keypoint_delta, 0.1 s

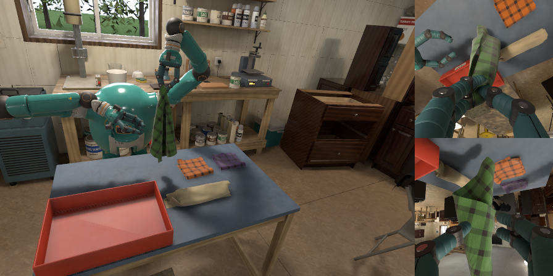R -251 452 899, 89 44 -6, 7 0 100, 35, tips 0 -27 146, 12 26 147, -12 25 147. L -135 261 903, -6 94 -34, 98 0 -18, 0, tips 0 1 145, 12 -5 148, -12 -5 147. Base. Camera 689, 5 46 89, 99 -11 0

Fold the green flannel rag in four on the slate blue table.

R510500512491502478502502486t500501500i500500500m500500500 L502501498501501499501499496t500478486i500521489m500518490
